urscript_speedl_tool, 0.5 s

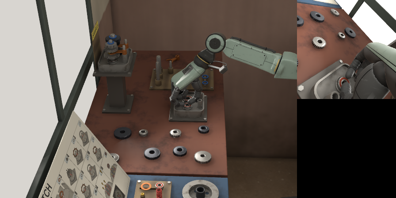R 87 1044 1531, -1 100 0, -96 -1 -28, 3, tips 22 40 128, 24 71 129, 8 52 89, -13 48 80. Base. Camera 1079, -3 55 83, 100 5 0

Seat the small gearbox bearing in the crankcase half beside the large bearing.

speedl(in_tool([0.000, -0.002, 0.034, 0.00, 0.00, 0.00]), a=5)
rq_move(255)
set_thumb([0.002, 0.006, -0.004])
set_index([0.001, -0.007, -0.004])
set_middle([0.001, 0.000, -0.008])
set_ring([0.000, 0.000, -0.008])
set_base([0.000, 0.000, 0.000])
